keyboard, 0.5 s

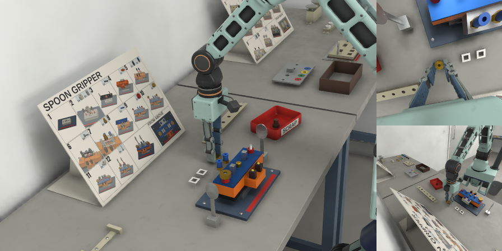R 12 786 1263, 0 100 0, -50 0 -87, 25. Base. Camera 814, -4 48 87, 100 8 0

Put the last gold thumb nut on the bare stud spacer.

> d3 r54 s4 q25 x8
